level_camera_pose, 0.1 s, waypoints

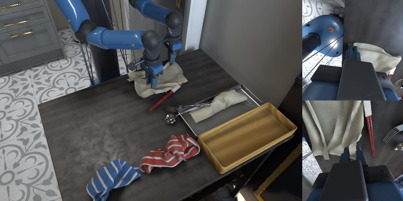R -2 730 730, 0 100 0, 62 0 -78, 22. L 100 771 942, 0 100 0, 43 0 -90, 3. Base. Camera 790, 0 76 65, 100 1 0
R499682433500600500562500422022 L525693485500600500543500410003 B500500500

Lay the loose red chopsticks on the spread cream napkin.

R510685425501600500569499428025 L525693485500600500543500410005
